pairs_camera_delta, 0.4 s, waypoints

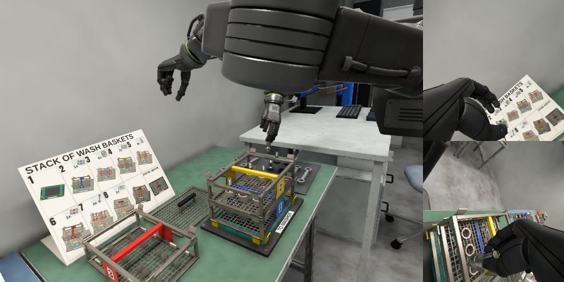R 201 -11 837, -20 90 38, -11 37 -92, 5, tips 13 31 105, 21 49 106, 5 48 106, -8 34 48, -18 34 44. L -101 -124 630, -23 83 50, 77 47 -43, 26, tips 12 -20 105, 20 -59 105, 5 -58 105, -9 -34 56, -18 -33 50. Base. Camera 502, -8 -95 -31

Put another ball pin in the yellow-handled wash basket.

R: position x=-29 y=+22 z=-40 rotation rx=-3.2 ry=+1.4 rz=-3.4 grip=-5 thumb thumb_x=+0 thumb_y=+10 thumb_z=-3 index index_x=-1 index_y=-5 index_z=-2 middle middle_x=+0 middle_y=-5 middle_z=-2 ring ring_x=+0 ring_y=+0 ring_z=+0 little little_x=+0 little_y=+0 little_z=+0 | L: position x=+0 y=+0 z=-1 thumb thumb_x=+0 thumb_y=+0 thumb_z=+0 index index_x=+0 index_y=-1 index_z=+0 middle middle_x=+0 middle_y=+0 middle_z=+0 ring ring_x=+0 ring_y=+0 ring_z=+0 little little_x=+0 little_y=+0 little_z=+0 | base forward=+0 left=+0 turn_left=+0.0
